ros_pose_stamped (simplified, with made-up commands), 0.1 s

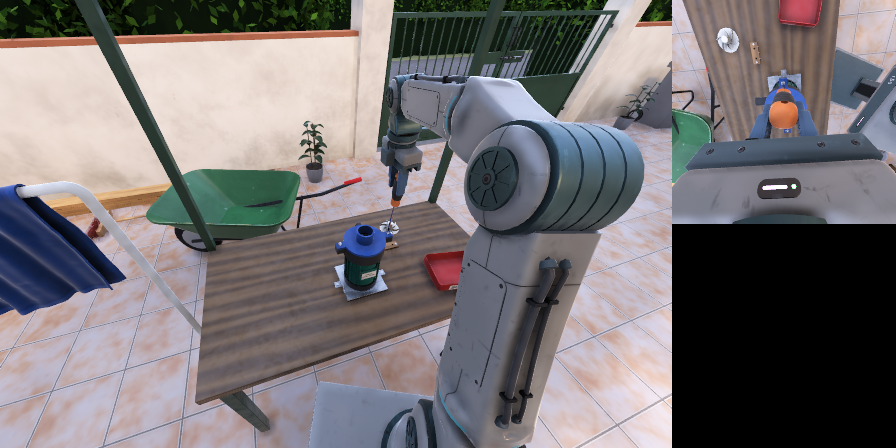R 567 65 390, 3 -7 -100, -91 -42 0, 32. Base. Head 7 42. Camera 7 160 750, 73 9 -67, 12 -99 0
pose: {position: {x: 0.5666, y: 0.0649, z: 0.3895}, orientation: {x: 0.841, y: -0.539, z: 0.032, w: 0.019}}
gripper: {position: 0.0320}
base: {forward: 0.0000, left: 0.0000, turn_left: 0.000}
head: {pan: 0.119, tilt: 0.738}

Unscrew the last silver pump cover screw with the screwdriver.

pose: {position: {x: 0.5680, y: 0.0656, z: 0.3894}, orientation: {x: 0.670, y: -0.742, z: 0.023, w: 0.024}}
gripper: {position: 0.0222}
head: {pan: 0.116, tilt: 0.738}
